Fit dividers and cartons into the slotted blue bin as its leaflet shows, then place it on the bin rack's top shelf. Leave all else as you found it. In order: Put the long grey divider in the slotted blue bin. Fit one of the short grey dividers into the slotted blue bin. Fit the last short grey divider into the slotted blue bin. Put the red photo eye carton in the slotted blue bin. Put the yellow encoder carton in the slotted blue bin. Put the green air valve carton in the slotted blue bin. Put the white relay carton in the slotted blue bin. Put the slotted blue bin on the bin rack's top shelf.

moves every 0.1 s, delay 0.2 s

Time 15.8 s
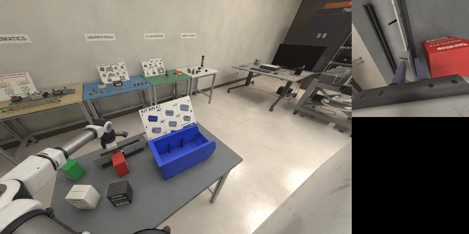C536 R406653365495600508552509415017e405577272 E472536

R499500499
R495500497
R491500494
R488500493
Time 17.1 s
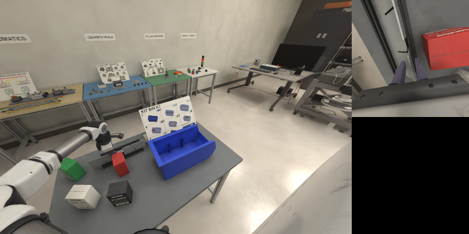C536 R402653362495600508552509415025e404577269 E472536

R519499512495500497500
R519498514495500497500
R511499517496500498500
R500499519498500499500
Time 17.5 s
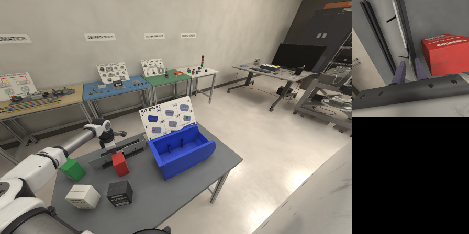C536 R406653365498600504552504415025e405578275 E472536

R493500519
R492500515500500500540
R495500509500500500540
R498500503500500500540
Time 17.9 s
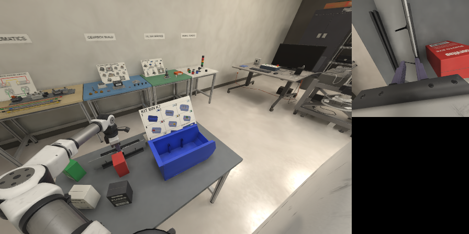C536 R408653372500600500552500415025e409579284 E472536

R499500500500500500540
R500500500500500500535
R500500500
hold
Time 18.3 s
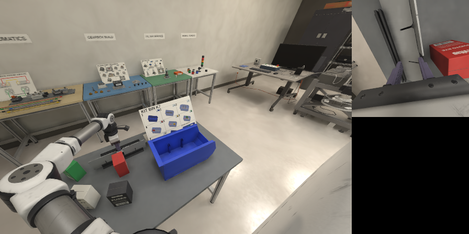C536 R406653374500600500552500415049e410580286 E472536

hold
hold
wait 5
R500507500
R500515500
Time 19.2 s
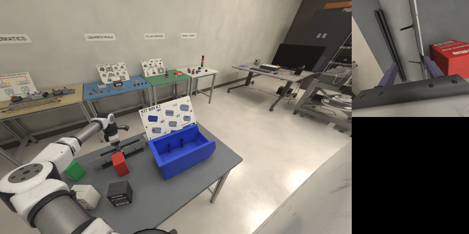C536 R406653374500600500552500415070e410580286 E472536

R500521500
R500521500
R499519501
R499515503
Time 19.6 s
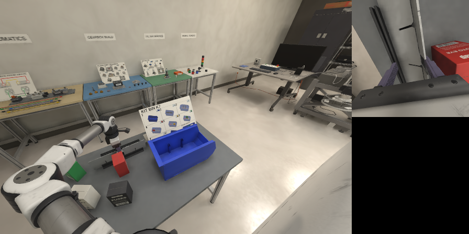C536 R406658374500600500552500415070e410582286 E472536

R497506505
R496497507
R495491507
R495490508
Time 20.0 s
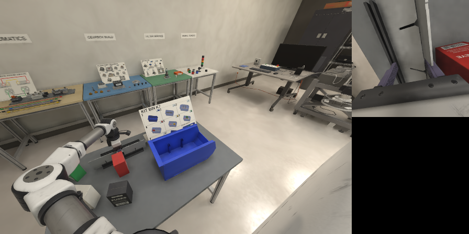C536 R406663376500600500552500415070e411585288 E472536

R495490508
R495490508
R495491508
R495492508
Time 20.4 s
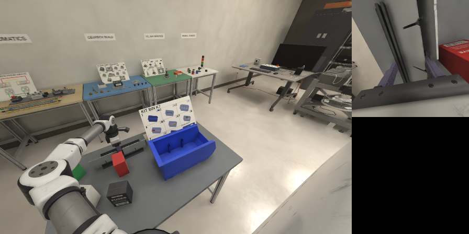C536 R404659379500600500552500415070e413584291 E472536

R495493508
R495494508
hold
R499499502
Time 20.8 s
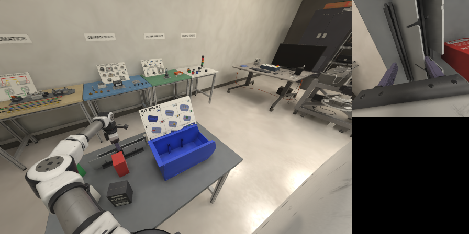C536 R402656382500600500552500415070e415584294 E472536

hold
R500500500500500500460
R500500500500500500460
R500500500500500500460
R500500500500500500460
R500500500500500500460
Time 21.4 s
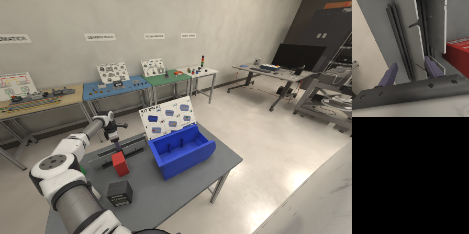C536 R401655383500600500552500415063e416583295 E472536

R500500500500500500466
hold
hold
R498495499
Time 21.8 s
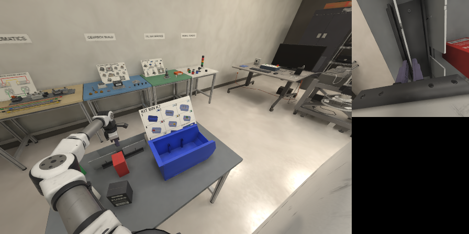C536 R401655383500600500552500415005e416583295 E472536

R495486496
R493479495
R492478494
R495483496
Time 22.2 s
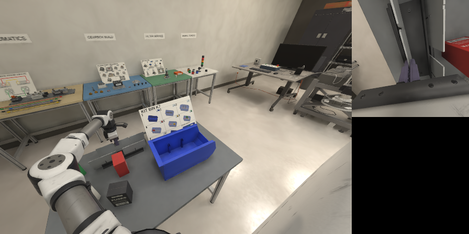C536 R400653382500600500552500415002e415582295 E472536

hold
hold
R499500500
hold
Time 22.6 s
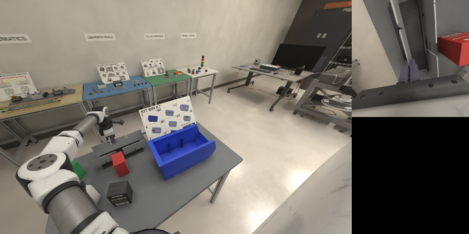C536 R398646381500600500552500415002e414579293 E472536

hold
hold
R501489500
R501477500
R502460500
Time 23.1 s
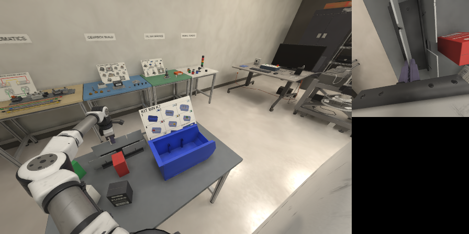C536 R398647381500600500552500415002e414579293 E472536

R502450499
R502442500
R503440500
R503440500
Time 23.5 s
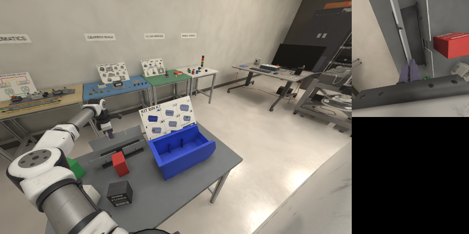C536 R399633380500600500552500415002e414572292 E472536

R504440500
R507441499
R514446499
R531468496
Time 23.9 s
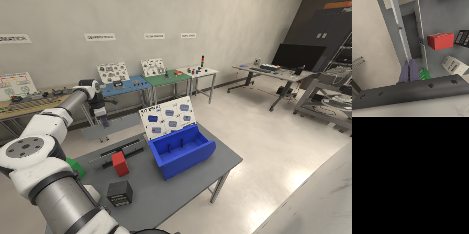C536 R400609380500600500552500415002e418561293 E472536

R548491494500501500500
R558507492
R560509492500501499500
R560510492500501499500
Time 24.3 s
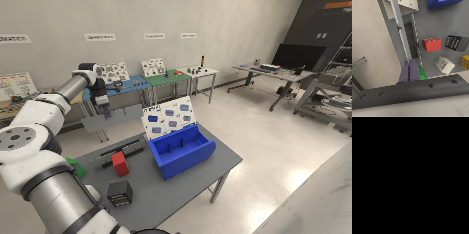C536 R411595379499600500552500414002e419553291 E472536

R560509492
R560510492500501499500
R560510492e503502507
R560510492500501499500e503510512
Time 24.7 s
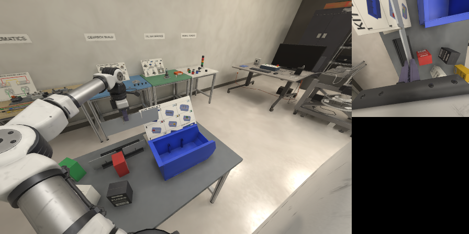C536 R435598376499600500550500414002e418551288 E472536

R560509492500502499500
R559509492
R560509492500501500500
R560509492500501500500
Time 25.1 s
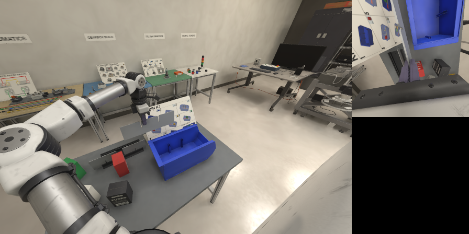C536 R459602372500600500549500413002e420553292 E472536

R559509492
R556509492500501499500e518506524
R552508493e517515526
R540506495500501499500e514513521
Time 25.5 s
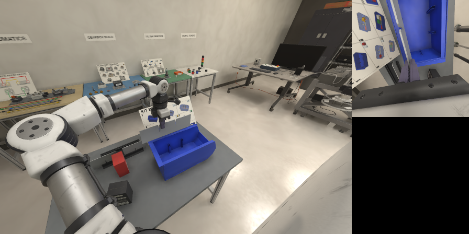C536 R483606369499600500548500412002e426551300 E472536

R527504496
R513502498
R504500499500500500500
R500500500
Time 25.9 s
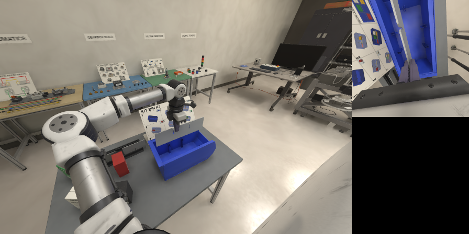C536 R500609367500600500547500412002e432555308 E472536

hold
R500500500
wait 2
R499509498500501500500
R499519497
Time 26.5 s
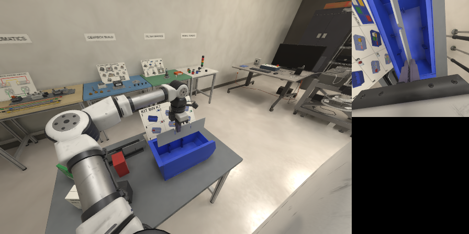C536 R501609367500600500547500412002e433555308 E472536

R499533497
R500540499
R500541499
R500534499
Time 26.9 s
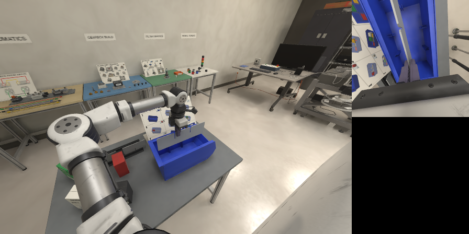C536 R501618366500600500546500411002e432558309 E472536

R500527499
R500522500
R499520500
R499519500
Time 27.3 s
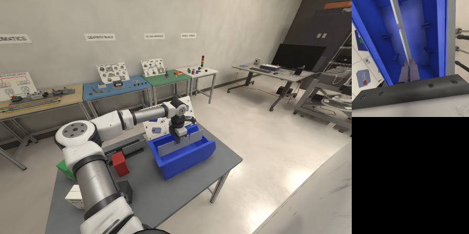C536 R501632366500600500546500411002e431565310 E472536

R500520499
R500520499
R500520500
R499520500
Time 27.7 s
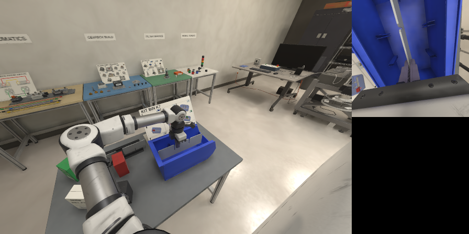C536 R501640366500600500546500411002e430569311 E472536

R499520500
R499520500
R500519500
R500519499
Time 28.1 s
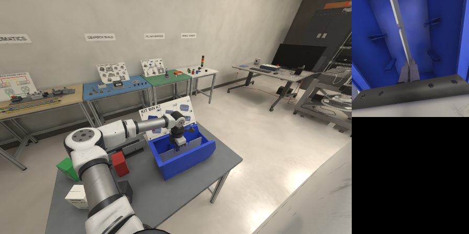C536 R500648366500600500546500411002e430573312 E472536

R500518499
R499515500
R500509500
R500505500
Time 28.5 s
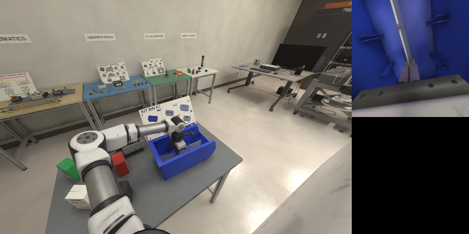C536 R500656365500600500546500411002e431577312 E472536

hold
hold
R500505500500500500528
hold
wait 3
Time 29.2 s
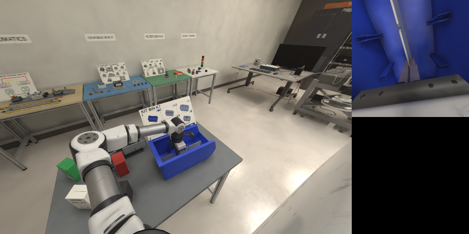C536 R500656366500600501546500411002e431578313 E472536

hold
hold
hold
R500494500
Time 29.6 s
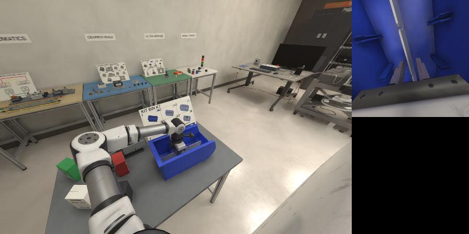C536 R500657365500600500546500411030e431578313 E472536

R500485500
R500470500
R500456500
R499446501
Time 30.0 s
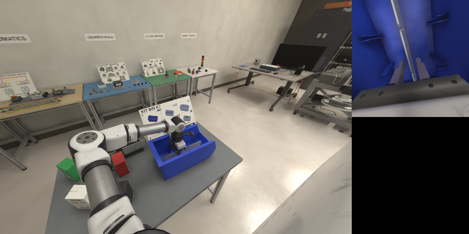C536 R500653365500600500546500411030e431577312 E472536

R498443501
R487449504
R470462508
R454478512499498500500
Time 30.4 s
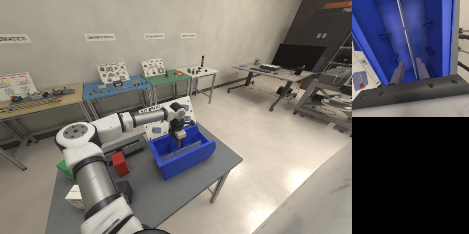C536 R500632366500600501546501411030e430567310 E472536

R446492514
R443501515500498500500
R442505515
R443506515500498500500
